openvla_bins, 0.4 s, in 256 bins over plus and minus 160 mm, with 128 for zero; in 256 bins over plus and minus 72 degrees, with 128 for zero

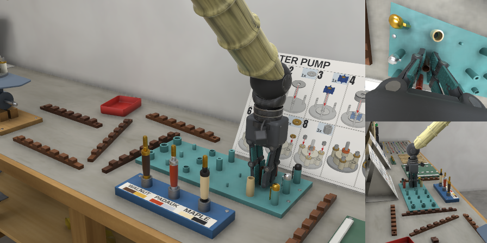R 187 125 972, 0 93 36, -79 -22 57, 14. Base. Camera 509, 0 -93 -37

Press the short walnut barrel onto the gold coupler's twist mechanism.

122 113 122 128 128 128 0 128 128 128
